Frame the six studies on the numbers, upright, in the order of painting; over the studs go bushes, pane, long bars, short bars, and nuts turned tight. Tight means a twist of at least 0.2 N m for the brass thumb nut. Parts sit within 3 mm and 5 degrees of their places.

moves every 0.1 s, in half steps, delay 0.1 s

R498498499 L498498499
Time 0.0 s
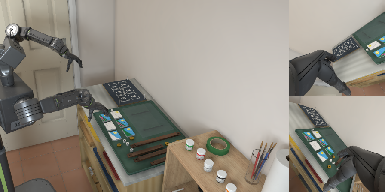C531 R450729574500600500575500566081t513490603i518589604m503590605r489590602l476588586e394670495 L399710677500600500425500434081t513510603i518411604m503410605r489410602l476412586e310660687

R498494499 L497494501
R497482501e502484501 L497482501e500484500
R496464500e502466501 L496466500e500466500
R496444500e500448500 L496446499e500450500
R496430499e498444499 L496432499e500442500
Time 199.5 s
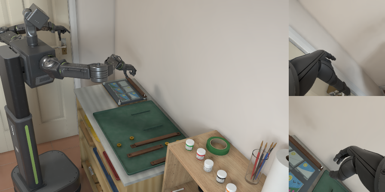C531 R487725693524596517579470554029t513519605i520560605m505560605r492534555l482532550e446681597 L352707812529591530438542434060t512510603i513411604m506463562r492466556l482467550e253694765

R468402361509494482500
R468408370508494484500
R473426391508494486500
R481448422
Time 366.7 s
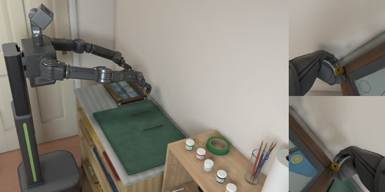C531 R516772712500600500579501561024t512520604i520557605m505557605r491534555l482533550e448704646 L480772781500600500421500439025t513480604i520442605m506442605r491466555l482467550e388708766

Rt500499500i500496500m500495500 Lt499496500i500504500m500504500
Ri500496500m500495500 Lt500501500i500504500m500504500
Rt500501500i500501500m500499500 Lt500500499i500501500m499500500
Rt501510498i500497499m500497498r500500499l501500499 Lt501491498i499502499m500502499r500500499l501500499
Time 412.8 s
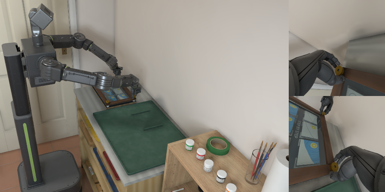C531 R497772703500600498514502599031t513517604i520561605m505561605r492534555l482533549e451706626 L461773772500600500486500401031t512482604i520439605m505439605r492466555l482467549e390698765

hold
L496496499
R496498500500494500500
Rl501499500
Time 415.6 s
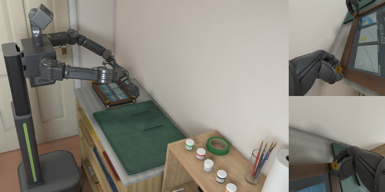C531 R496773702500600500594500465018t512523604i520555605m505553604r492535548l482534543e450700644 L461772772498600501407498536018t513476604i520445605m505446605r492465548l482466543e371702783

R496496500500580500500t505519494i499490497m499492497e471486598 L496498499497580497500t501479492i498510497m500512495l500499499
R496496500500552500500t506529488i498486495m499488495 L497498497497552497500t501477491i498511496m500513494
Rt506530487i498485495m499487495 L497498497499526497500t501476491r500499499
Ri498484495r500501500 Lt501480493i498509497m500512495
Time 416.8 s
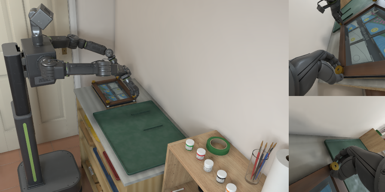C531 R497773703500600500590500457021t512521604i520556605m503554605r491536547l482535543e449695650 L461773772499600501410498544021t512478604i520443605m505444605r491464547l482465542e371704782

R496498499502398501500t500496499i500505500m500506500r500499501l500500501 L497498497498398499500t501503500i500497500m500496500e498444510
R494498498501398503500t500496500i500504500m501506500r500499503l500499503 L496496494497398497500m500497500e503478503
R494500498501390503500r500498505e513496417 L498496495499390497500t500503500m500498500
R496498499500378500500t501499501r500499503l501499504 L501496498501376496500m500499500r500500501l500500502
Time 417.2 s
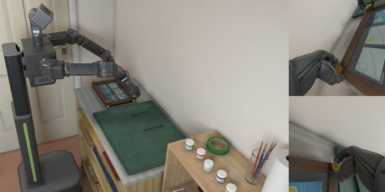C531 R496773703500600500599500512031t512517604i520561605m504560605r491535550l482534545e452691637 L460773772498600500401498490027t513481604i520440605m505441605r491464547l482465542e370698784

R497498497500374500500m501500500l500500503 L502496501501372496500
R499498497502384501500r500500502e503508448 L502494501502380494500l500501503
R499498497502396501500 L500496500503392497500m500499500r500503503l500500503e551516455
R500496500503404499500l500500501 L500496500503400499500r500501503l501502504
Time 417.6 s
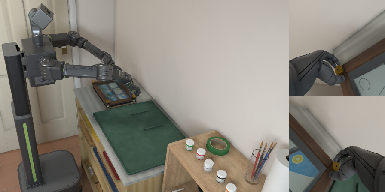C531 R496773703499600498572502569031t513517605i520561605m505561605r492534553l481534548e453691627 L461773772500600499427499432029t512482604i520440605m505440605r492465549l481466545e376701780

R502496501503406499500r500500502e495560474 L498498499502404501500r500501506l501501503e567496438
R501496503504408500500e490594481 L496498499502404501500r500500504e572486429
R501498498504406500500l501500501 L496498499502404501500r500501504l500500501e576476420
R498498495504402500500r500500501 L496498499502400501500r500500502l500500501e576476407
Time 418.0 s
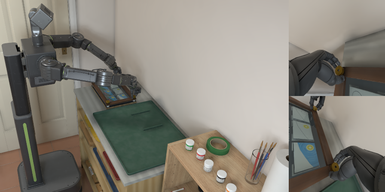C531 R496773704500600498536502593031t513517605i520561605m505561605r492534555l481534549e452697625 L461773772500600500464500407030t512482604i520440605m505439605r492466554l482467548e383701773

R497498497504406500500 L498496499500408500500l500500501e570486407
R494498500504432500500l500499501 L498494499500434500500l500500501
L498494499
hold
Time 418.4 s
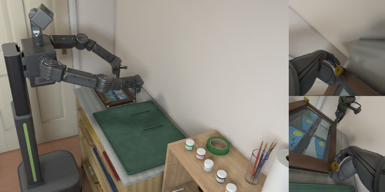C531 R497773703500600500490500599031t513517605i520561605m505561605r492534555l482533550e450708630 L461773772500600500510500401030t512482604i520440605m505439605r492466555l482467550e394697760

hold
hold
R496498500498504499500t500502500m500499500 L496498500500502500500
R497498501498508499500t500506500i500496500m500495500 L496500500500508500500t500496500i500503500m501504500
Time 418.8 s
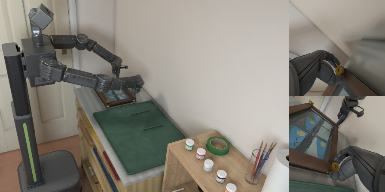C531 R496773703500600500488500599030t513518605i520561605m505560605r492534555l482533550e450709631 L461772772500600500512500401030t512482604i520440605m505439605r492466555l482467550e394697759

R497498501500512500500 L496498500500512500500
R496496500500518500500t500505500i500496500m500495500 L496498500500518500500i500503500m500504500
R496496500500528500500t500501499m500499500 L496498500500528500500t500497500i500503500m500504500e492486516
R496498500500542500500t501509497i500497499m500497499r500500499l501500499 L496498500500540500500t500497500i500503500
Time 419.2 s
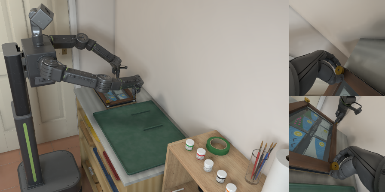C531 R496773703500600500497500600022t512521605i520557605m505555605r492534555l482533550e450708628 L461772772500600500503500400022t513479604i520443605m505444605r492466555l482467550e393696761

R498498499498562499500t502520494i499493498m500493497r500500497l501500498 L497498501500562500500t500496499i499501500m500502499
R496498500498582499500t502517495i499494498m500494497 L496498500500582500500t501482495i499506498m499507497r500500498l501500499
R496496500500596500500t503520494i499493498m500492497l501500498 L496498500500596500500t503471488i498512496m499513494l501500498
R493498502503600499500t503522492i499490497m499491496r500500498l501500498e509444499 L496498500498602499500t503469486i498514495m499514493r500500497e443490564
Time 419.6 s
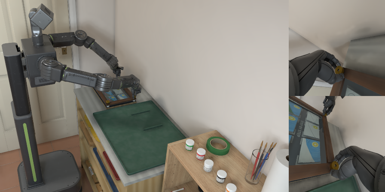C531 R497773703500600498536502593018t512524604i519555605m506554604r492534553l483533548e452701623 L461772772500600500465500406017t514476604i520446604m505446604r492466554l482467549e388692769

R493498502503602499500t504525490i499489497m499489496r500500498 L497498503498602499500t502469486i498515495m500516493l500500498
R495498502503608499500t504528488i498487496m499487495r500500498l500500498 L497498503498610499500t500470486r500500498l500500498
R497496503503622499500t505530486i498485495m500486494r500500498l500500498 L497498501498622499500r500500498e438506555
R497496501503624497500m500485493r500500498 L496498500500624500500t499472487i498513495m499514494r500500498l501499498
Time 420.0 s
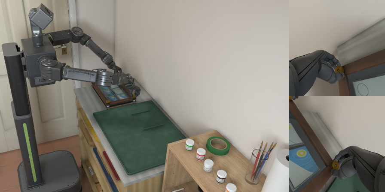C531 R496773703499600499575502566017t511526604i520555605m505555605r492534551l483533546e452697624 L461772772499600500425499434016t516475604i520446604m506447604r492466552l482467547e381691776

R497496501501616496500t506527488i498486495m500486494r500500498l500500498 L496500500499614497500t498477491i498510497m499511496r500500498
R497496501501604498500t506525490i498488496m499488495r500501498e494516571 L496500500499600497500t497481493i499508498m499510496r500500498l500500498
R498496499501596498500t506521492i498491497m499491496l500501499 L498498499499592497500t496485495i499507498m500508497r500500498l500500498e480522512
R498496499498592499500t505518494i499493498m499493497l500501499 L498498499501590498500t497487496r500499498
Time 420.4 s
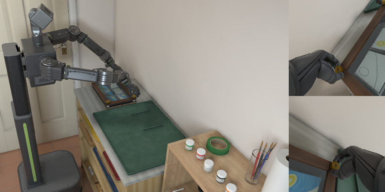C531 R496773703500600501600500504017t511525604i519555605m505554604r492534548l482533544e452700634 L461772772498600500400498496017t513475604i520445605m505445605r492466549l482466544e374691782

R496498499498592499500t504516495r500501499e485502589 L500498500499590497500t498488496i499507498l500499499e476592506
R496498499497594501500t503515495i499494498m500494498l500501499e478490601 L497498501499592497500e485606494
R496498499499596502500e473484610 L497498503497596497500t499482494i499507498m500510496r499499499
R496496499499592502500t503517495i499492498r499501499e467488614 L496500500497592497500t500478492i499509497m500512495
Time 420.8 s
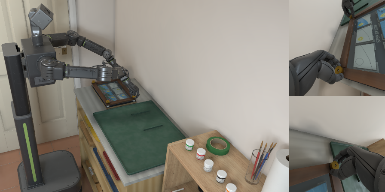C531 R496773703500600500590500456018t513525604i519556605m505554605r492535547l482534543e449699647 L461772772499600501410498544018t513476604i520446605m505445605r492465548l482465543e371704782

R497496497500568500500t503523492i499489497m500490496l500501500 L496500499497568497500t500475490i499511496m500513494
R499496497498540499500t504528488i499486496m500488495 Lt500475490i498512496m500514494r500499499
hold
Ri498486495m499487494 Lt500476490i498510497
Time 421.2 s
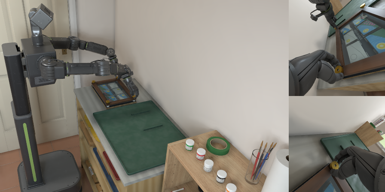C531 R496773703500600500574500433017t512525604i520555605m505554604r491536547l482535543e446698656 L461773772500600500426500567017t513475604i520446604m506445605r491464547l482465543e374709779

Rt504525490i498488496m499489495 Lt499481493i499508498m499511496
Rt504521493i498491497m500491497 L498498499t499487496i499505499m499507497l500499499
R498498499500490500500t502510497i499496499m501496499 L498498499500490500500t499494499i499502500m500504499
R500498500500476500500t500501500i501500500m501500500 L498498499500474500500t501500500i499500500m501500500l500500501
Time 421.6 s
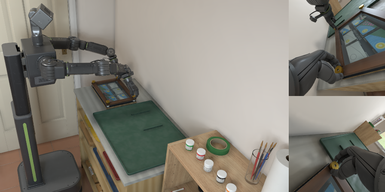C531 R496773703500600500573500432017t512524604i520555605m505554605r491536547l482535543e445698657 L461772772500600500427500568018t512475604i520446605m505445605r491464547l482465543e374709779

R500498500502450501500t500499500i501501500m500501500 L500500500501448503500t500501500i500500499m501500500l500501501
R500498500499422502500t500499500i500501500m500502500e523466445 L500500500501422503500t500501500i500499500m500499500
R498498499499402502500t500499499i500502500m500502499 L500500500502404501500t500502500i500498500m500499500
R496500499499394502500t500498499i500504500m500503499e525476418 L496498499501396498500t500503500i500497500m500497500
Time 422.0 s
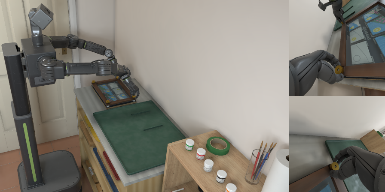C531 R497773703500600500592499461023t512521605i520556605m505556605r491536547l482535543e449693650 L461773772498600501408498538022t512478604i520443605m506443605r491464547l481465543e370704783

R496498499502394501500t500496500i500504500m500504500r500500501l500500502 L495498496499396497500t500504499i500497499m500496499
R496498499502394501500r500498505l500498504 L496498494497394497500t500503500
R496498499502382501500r500499504l501497504 L500496496499382497500t500501500m500499500
R496498499502374501500r501497504l501499504e508506417 L501496498500372496500t500501500r500500501l501500501
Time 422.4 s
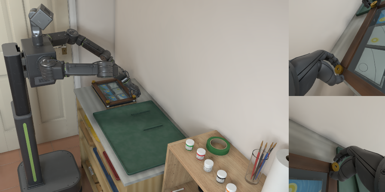C531 R496773703500600500598500518030t512518604i520560605m505560605r491535551l481533546e452691636 L460773772498600500402498482029t512481604i520440604m506439605r491464547l481465543e371697784

R497498497502376501500m500501500r500499504 L502494501502374494500
R497498497502388501500r500500504l500500502 L502496501504386495500i500500501r500501502
R499498497503400499500t500501500 L500496500503396497500m499500500r500502503l500500502
R502496501503406499500l500500501e497544475 L498498499502404501500r500503504l500502504e560510444
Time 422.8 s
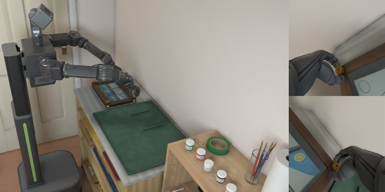C531 R496773703499600499573502569031t512517605i520560605m505561605r491534555l482533549e453691628 L461773772500600500427500431030t512482604i520440605m506439605r492464548l482465544e375700780

R502496501503408497500 L496500499500406500500t501500501e567492436
R502496501503408499500l501500501e489602485 L497498497499406502500r500500504l500500502e569482426
R499496497504404500500 L497498497502404501500l501500501e575480415
R497498497504402501500 L496496499502400501500r500499503l501500501e576482403
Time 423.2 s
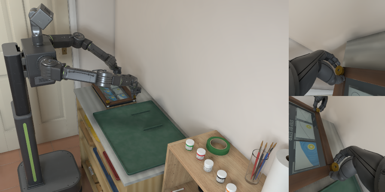C531 R497773703500600498525502597030t512518605i520561605m505561605r491534555l482533550e451703625 L461773772500600500477500403030t513482605i520440605m505439605r492466554l482467548e387699769

R494498498504418500500 L498494499502420501500r500500502l500500501
R493498502504448500500 L498494499500448500500i500499500l500500502
R493498502
L496498499
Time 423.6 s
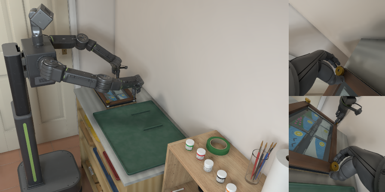C531 R496773703499600501490499600030t512518605i520561605m505561605r491534555l482533550e450709630 L461773772500600500512500401030t512482605i520439605m505439605r492466555l482467550e394697759

hold
hold
R496500499498504499500t500504500i500497500m500496500 L496498499500504500500t500495500i500504500m500504500
R498500499498508499500t500505500i500496500m500495500 L496500500500508500500t500493500i500505500m500505500
R496498499500512500500t500505500i500496500 L496498500500514500500m500505500
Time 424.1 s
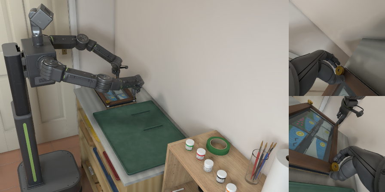C531 R496773703500600500490500600027t512520605i520559605m505559605r491534555l482533550e450709630 L461772772500600500512500401026t513480605i520441605m505441605r492466556l482467550e394697759

R496498500500518500500t500499500i500496500m500496500 L496498500500518500500t500498499i499500500m500501500
R496498500500528500500t501505499i499499500m500499500 L496498500500528500500t500490497i499503499m500503498r500500499l500500499e492486516
R497498501498542499500t502515496i499495499m500495498r500500498l500500498 L497498503500540500500t501480493i499508498m500507497r500500497l500500498
R498496499498562499500t502521494i499493498m499493497 L497498503500556500500t503470488i499513496m500512495l501500498
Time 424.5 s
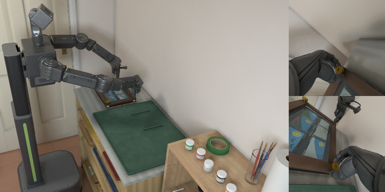C531 R496773703500600500501500600021t512521605i520555605m505555605r491534555l482533550e450707627 L461773772500600500501500400020t513477604i519444605m505445605r492466555l482467550e392695762

R496496500501582498500t502517495i499494498r500500497e507460466 L497498503500570500500t503467485i498514495m499513494l501500498
R494498500501596498500t502520493i499492497m499491496l501500498 L497498503498580499500t504467484i498516495m499514494r500500498l501500498
R493498502502602501500t502522491i498490496m500490495r500500498e503476486 L499498504498584499500t503468485r500500498e454488557
R493498502502606501500t503525490i498488496m500488495r500500498l501500498e499506497 L499498502498588499500t503470486i498515495m500512495r500500498l500500498
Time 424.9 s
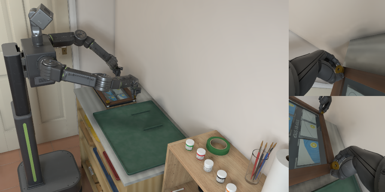C531 R496773703500600498543502590018t513525604i520555605m505555605r492534553l482533547e452701622 L460773772499600500465500406016t514475604i520445605m504448604r492466552l483467547e387691770

R497496501503608499500t504528487i498486495m500485493r500500498l500500498 L499498502501594498500t502474489i498512496m500509496r500500498l500500498
R498496499503610497500t505528487m499483493r500500498 L498498499501604498500t501480493i499509497m501505498r500500498
R500496500503592497500m499483492r500500498l500500498 L498498499499606497500t500485495i500506498m501503499r500500498l500499498e445506549
R500496500501560496500r500500498 L498498499498600499500t499488497i500504499m501501500r500499498
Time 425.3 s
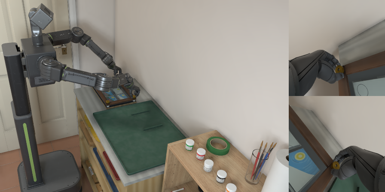C531 R496773703499600500585501553017t512526603i520555604m504556605r492534550l482533545e451704624 L460773772499600500423500436017t514476604i519445605m505447604r492467550l482467545e379690778

R500496500501530498500t504526488m500485493r500501498l500501498 L498498499499580497500t499491498i500504499
Rt504524489i498488496m500486494 Lt499490497i499506499m500503499l500499499
R499496497500504500500t503518494i499492498m501490496r500501498 L499498497501524498500t500488496m500505498r500499499
Rt503515495i499494498m501492497r500501499l500501499 Lt500490497m500504499l500499499
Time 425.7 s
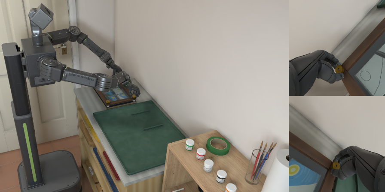C531 R496773703500600500593500536017t512525604i519554604m504555604r492535548l482534543e451705625 L461773772500600500404500472018t513476604i520444605m505446605r492466548l482465544e374691782

Rt503515495 Lt501488496
Rt502514495i499494498r500501499 Lt501485496i499507498m500505499r499499499
Rt502514496 Lt501483495i499508498m500506498
Rt503517494i499492498m500490496 Lt501482494i499509497m500507497
Rt503520493i499491497m500489495 Lt502481493
Rt503522492i498489497m499487495 Lt502481494
R497494497m499487495 Lt501484495i499507498m500505498
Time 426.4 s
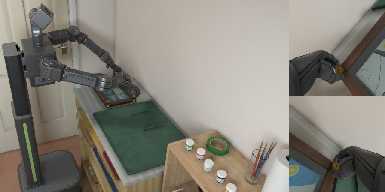C531 R496773703500600500593500536018t512525604i520554604m506556605r492536547l482535542e451705625 L461773772500600500403500474017t513476604i519445605m505447605r491464547l482465543e374691782

Lt502481493i499509497m500507497
Lt501484495i499507498m500505498
Rt502520493i499490497m500488495 Lt501488497i500506499m500503499
Rt502518494i499491497m500489496 Lt501486496i499506498m500504498
Rt502516495m500490496 Lt502484495i499508498m500505498
R498496499500498500500t501512496i499494498m500493497 L497498497500496500500t501487496i499506498m500504498
R501496498500484500500t500504499i500498499m500497499 L499498497500484500500t500496499i500502500m500501500
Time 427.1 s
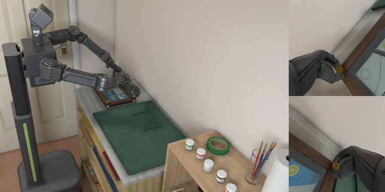C531 R496773703500600500593500536018t512524604i520555605m506555605r492536547l482535542e451705625 L461773772500600500403500474018t513476604i520445605m505446604r491464547l482465543e374691782

R501494498500466500500t500499500i500501500m500501500e502488490 L501498498500466500500t500501500i500499500m500499500
R501496498500430500500i500501500 L501498498500440500500t500501500i500499500m500499500
R499498497499400502500t500499500i500502500m500502500 L501498498500418500500t500501500i500498500m500498500
R499498497500388500500t499499500i500503500m500503500 L501498498500402500500t501502500i500497500m500498500e545516460
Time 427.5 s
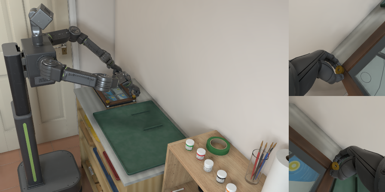C531 R496773703499600499583501555022t513522604i520556605m506557605r492536547l482535542e451703622 L461773772500600500411500455022t512478605i520443605m505444605r491464547l482465543e376692780

R501496498503396499500t499497500i500504500m500504500 L500498500502396501500t501504500i500496500m500495500r500501501l500501501
R502494501505428498500m500504500 L498498499502402501500t501504500m500496500r501502503l500500502
Rt500497500m500502500r500500501l500500501 L496498500503414499500r500501505l500501503
R497496501503482499500r500499503l500498504 L494498498503442499500t500501500l501502504
